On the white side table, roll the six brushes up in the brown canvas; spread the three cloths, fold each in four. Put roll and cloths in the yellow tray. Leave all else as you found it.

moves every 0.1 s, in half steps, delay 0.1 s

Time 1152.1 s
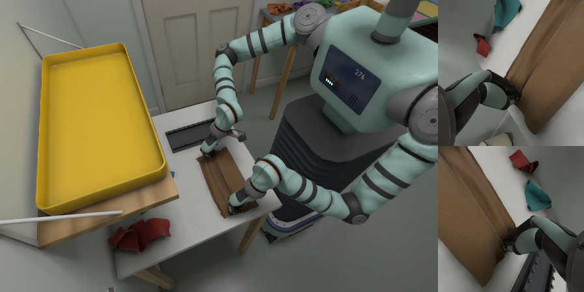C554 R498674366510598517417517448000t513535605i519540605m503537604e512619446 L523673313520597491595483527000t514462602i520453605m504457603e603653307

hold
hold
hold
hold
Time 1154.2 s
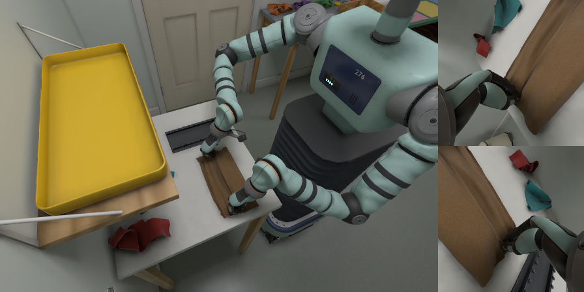C554 R498674366510598517417517448000t513535605i519540605m503537604e512619446 L523673313520597491595483527000t514462602i520453605m504457603e603653307

hold
hold
hold
hold
hold
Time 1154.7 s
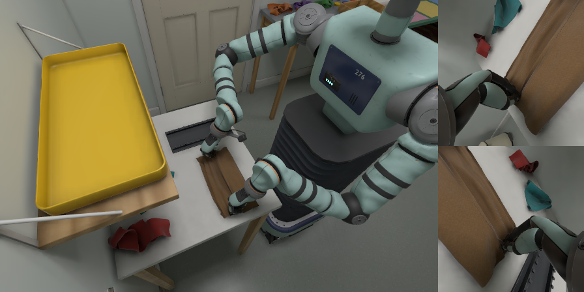C554 R498674366510598517417517448000t513535605i519540605m503537604e512619446 L523673313520597491595483527000t514462602i520453605m504457603e603653307

hold
hold
hold
hold
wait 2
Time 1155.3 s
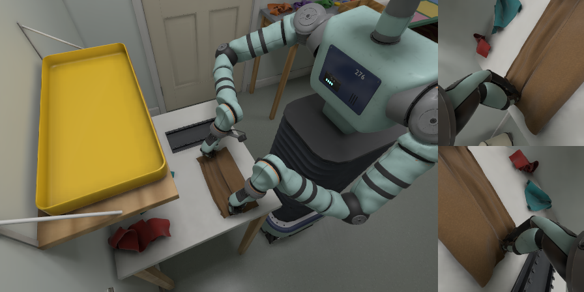C554 R498674366510598517417517448000t513535605i519540605m503537604e512619446 L523673313520597491595483527000t514462602i520453605m504457603e603653307

hold
hold
hold
hold
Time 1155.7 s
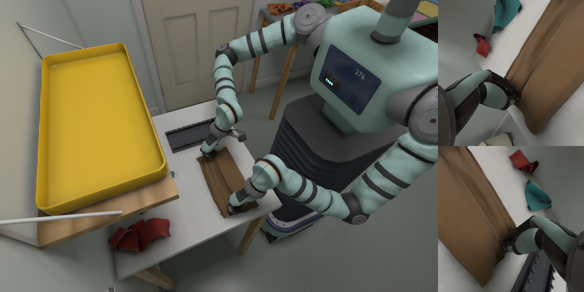C554 R498674366510598517417517448000t513535605i519540605m503537604e512619446 L523673313520597491595483527000t514462602i520453605m504457603e603653307

hold
hold
hold
hold
R499498502t502523490i497485493 L503496499502500501500t501485493i497512495
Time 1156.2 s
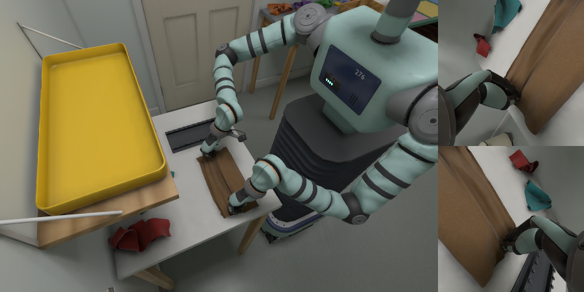C554 R498674366510598517417517448000t513535605i519540605m503537604e512619446 L523673313520597491595483527000t514462602i520453605m504457603e603653307

R499498502498500499500t501515494i498492497m501500499 L501496498t500492496i497507497m500499500
R497496501t500500498i499505499m500509500 L499498497502500501500t499505500i498499499m500493501
R497496501498502499500t500491500i500513501m501513501 L499496497504500502500t499512502i499494500m500490502
R497496501t500490500i499516501m500514501 L499496497506500501500t500514502i500494501m500491502
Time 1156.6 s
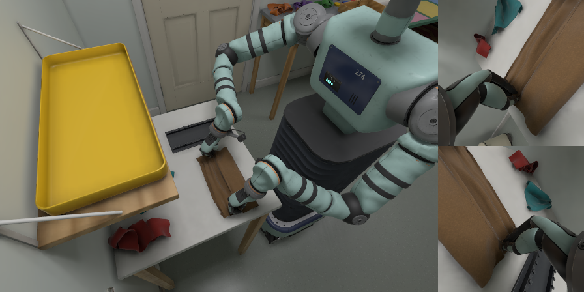C554 R498674366510598516417517447000t512534605i518541605m503540605e512618446 L523673313520598492595483527000t513463602i518452605m504455604e604653307

R498496499498500499500t501490500i499512500m501511501 L499496497506498501500i500494501
R498496499496500498500t500496500m500505500 L499494497505498503500t500505501i500498501
R498496499 L496494498505500503500t500501500
R498490499496500498500t500495500i500508500m500505500 L496490498505500503500
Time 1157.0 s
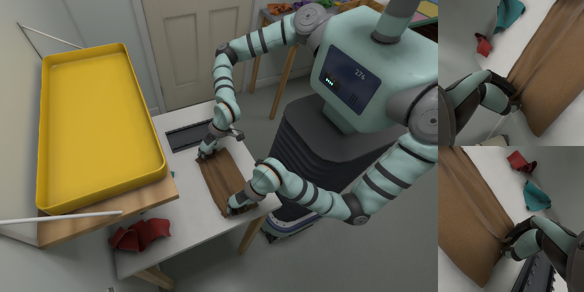C554 R497673366511598514416517448017t513525604i517555605m503554605e512618447 L523673313519598497595483527017t513476604i518446605m504446605e604653307

R498484499t500493500i501506500m500507500 L499484497506498505500
R500478500496502500500t500494500i501503500 L500480496506498505500
R500474500493502501500 L498476495508498506500
R499476502493500501500 L497478496508498506500
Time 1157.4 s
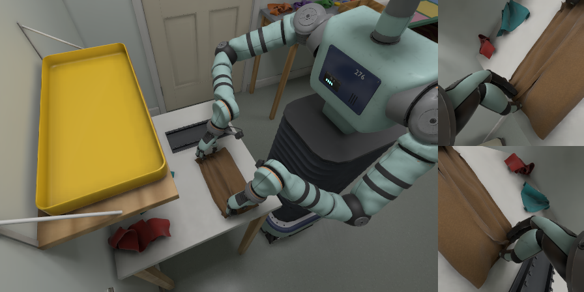C554 R496671365512599511416516448029t512519604i518561605m503560605e512617448 L522670312516599501595484527017t513475604i518446606m504446606e604653306

R500482500495500502500t500497500i500502500m500502500 L497484496509498504500t500498500i500502499m500502499
R503486499495502502500t500492500i500508500m500508500 L495490497511500505500i500504499
R509490496495502502500t500487500i500513500m500513500 L491494500511500505500t500493498i500506498m500503499
R515492492492502503500t500483500i500516500m500517500 L488496505513500504500t500499500i500501500m499500500
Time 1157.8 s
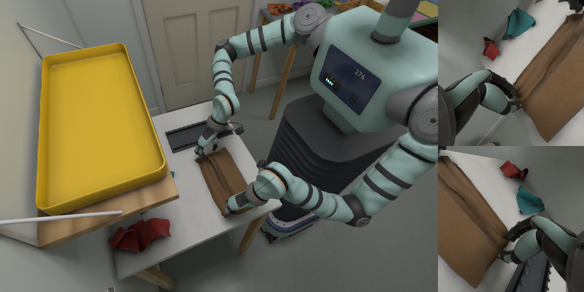C554 R496667365511599506416513448035t512516604i518563605m503563605e512616450 L520667311512599509595486527014t513474604i518448605m504447605e604652305

R520492487492502503500t500484500i500515500m500515500 L486498511516500504500t500496499i500502500m500501500
R525492486492504503500 L484498514516500504500t500502501i500497501m500500501
R529494483491504504500 L480498517516500504500t500499500i500501500m500501500
R532494480493502505500 L479498519517502502500t500502501i500498500m500500501
